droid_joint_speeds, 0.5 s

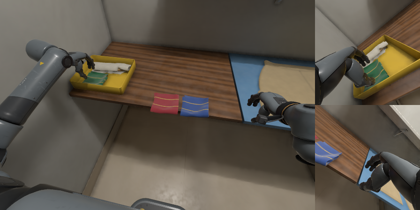R joints 93 106 -125 138 7 -39 100, 514 -279 118, 25 0 -97, 97 0 25, 50, tips 17 13 124, 27 80 125, 6 80 125, -13 40 67. L joints 11 58 1 100 52 -61 14, 618 464 116, 16 -2 -99, -99 -1 -16, 49, tips 17 -14 123, 27 -79 124, 6 -80 125, -13 -40 66. Torso joints 598. Base. Head 11 50. Camera 125 15 547, 62 13 -77, 20 -98 0

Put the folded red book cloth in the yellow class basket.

[0.00, 0.00, 0.00, 0.00, 0.00, 0.00, 0.00, 0.48, 0.000, 0.000, 0.000, 0.000, 0.000, 0.000, 0.000, 0.000, 0.000, 0.000, 0.000, 0.000, -0.19, -0.15, -0.03, 0.42, -0.41, 0.05, 0.33, 0.39, 0.000, 0.005, 0.000, 0.000, -0.006, 0.000, 0.000, -0.007, 0.000, 0.000, 0.000, 0.000, 0.000, 0.000, 0.000, 0.000, 0.00, 0.00]
